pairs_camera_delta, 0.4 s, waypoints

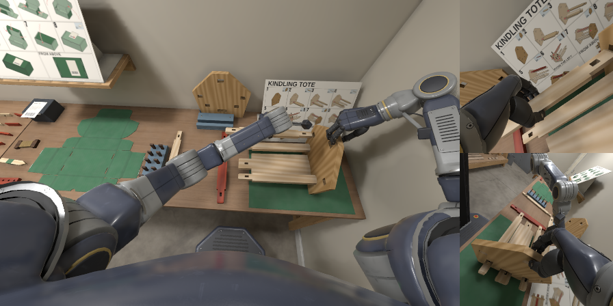R 368 -45 574, -3 49 87, -99 -10 2, 12, tips 15 32 124, 25 59 125, 7 59 125, -10 42 56, -22 42 51. L 175 -92 734, 1 49 87, -12 87 -48, 30, tips 15 -25 124, 21 -70 125, 4 -69 125, -13 -68 122, -27 -66 110. Base. Head 4 60. Camera 1604, 0 -50 -87

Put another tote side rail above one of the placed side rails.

R: position x=+2 y=+3 z=+6 rotation rx=-0.3 ry=+0.2 rz=-0.1 grip=-11 thumb thumb_x=+4 thumb_y=+31 thumb_z=-13 index index_x=-4 index_y=-15 index_z=-6 middle middle_x=-2 middle_y=-14 middle_z=-8 ring ring_x=+0 ring_y=+0 ring_z=+0 little little_x=+1 little_y=+0 little_z=+0 | L: position x=+9 y=+0 z=-2 rotation rx=-1.2 ry=+0.0 rz=+0.0 grip=-15 thumb thumb_x=-1 thumb_y=-30 thumb_z=-10 index index_x=+0 index_y=+15 index_z=-4 middle middle_x=+0 middle_y=+9 middle_z=-3 ring ring_x=+0 ring_y=+5 ring_z=-1 little little_x=+0 little_y=+0 little_z=+0 | base forward=+0 left=+0 turn_left=+0.0 | head pan=-0.2 tilt=-0.1
